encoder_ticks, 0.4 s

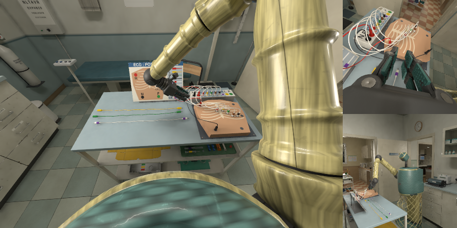R joints 134 7 34 108 -71 -89 -23, 676 -169 1015, 3 -78 -62, -100 -3 0, 21. Torso joints 605. Base. Head -8 47. Camera 129 -12 1453, 68 -9 -73, -14 -99 0
3578,2123,2436,3282,1245,1038,1788,21,605,0,0,2048,1958,2582

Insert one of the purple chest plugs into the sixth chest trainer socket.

3466,1967,2399,3233,1254,974,1888,21,606,0,0,2048,1958,2582
